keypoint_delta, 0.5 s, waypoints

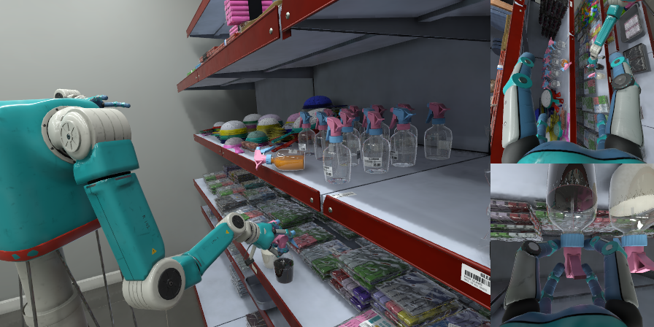R 77 460 858, 73 51 45, -5 -62 78, 45, tips 0 -30 123, 30 0 124, 0 28 123, -27 0 123. L -459 5 988, 85 36 -38, -51 42 -75, 126, tips 0 73 123, 73 0 123, 0 -73 123, -73 0 123. Camera 599, -2 22 98, 99 11 0

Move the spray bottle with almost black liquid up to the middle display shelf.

R500500500500496505500503496t500498500i501500499m500493501r502500500 L500500500
